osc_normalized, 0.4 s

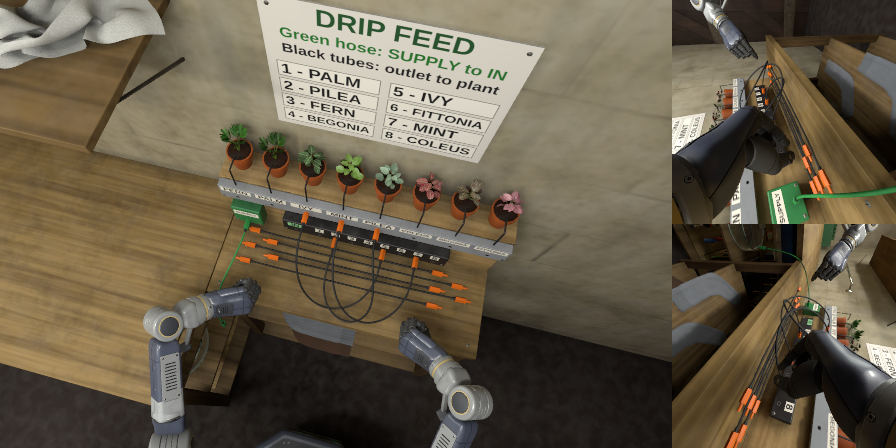R 582 -195 858, 79 0 -62, 0 100 0, 1, tips 15 35 124, 16 58 126, 6 43 75, -10 40 66, -21 39 60. L 578 231 857, 79 0 -61, 0 100 -1, 1, tips 15 -35 124, 16 -58 125, 6 -44 75, -10 -40 66, -22 -39 60. Base. Camera 345 -47 1985, 36 9 -93, 25 -97 1

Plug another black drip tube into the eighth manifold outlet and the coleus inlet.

[0.314, 0.004, -0.239, 0.000, 0.000, 0.000, 0.98, 0.000, 0.000, 0.000, 0.000, 0.000, 0.000, 0.000, 0.000, 0.000, 0.000, 0.000, 0.000, 0.000, 0.000, 0.000, 0.312, -0.001, -0.239, 0.000, 0.000, 0.000, 0.97, 0.000, 0.000, 0.000, 0.000, 0.000, 0.000, 0.000, 0.000, 0.000, 0.000, 0.000, 0.000, 0.000, 0.000, 0.000, 0.000, 0.000, 0.000]
